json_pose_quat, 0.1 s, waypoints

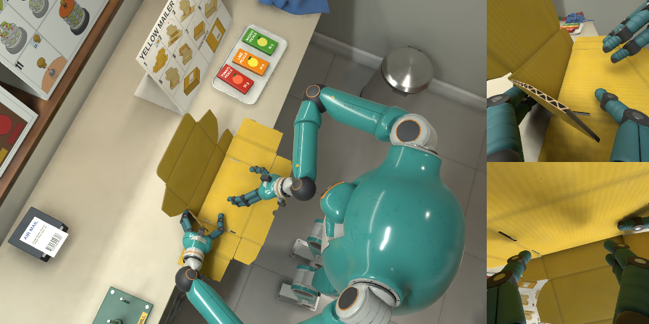R 412 -26 871, 70 2 -71, 14 98 17, 114, tips 0 -67 146, 12 62 147, -12 67 147. L 491 97 840, 17 -92 -36, -98 -13 -13, 82, tips 0 51 145, 12 -48 146, -12 -47 146. Base. Camera 362 452 2390, 5 -34 -94, -92 -37 9
{"right": {"position": [0.412, -0.026, 0.871], "rotation": [0.376, 0.097, 0.920, 0.053], "gripper": 0.114, "thumb": [0.000, -0.067, 0.146], "index": [0.012, 0.062, 0.147], "middle": [-0.012, 0.067, 0.147]}, "left": {"position": [0.491, 0.097, 0.840], "rotation": [0.332, 0.594, -0.571, 0.459], "gripper": 0.082, "thumb": [0.000, 0.051, 0.145], "index": [0.012, -0.048, 0.146], "middle": [-0.012, -0.047, 0.146]}, "base": [0.000, 0.000, 0.000]}

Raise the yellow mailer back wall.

{"right": {"position": [0.414, -0.037, 0.881], "rotation": [0.327, 0.218, 0.914, 0.099], "thumb": [0.000, -0.066, 0.146], "index": [0.012, 0.063, 0.147], "middle": [-0.012, 0.065, 0.148]}, "left": {"position": [0.493, 0.098, 0.826], "rotation": [0.308, 0.588, -0.585, 0.466], "gripper": 0.066, "thumb": [0.000, 0.044, 0.146], "middle": [-0.012, -0.048, 0.146]}, "base": [0.000, 0.001, -0.001]}
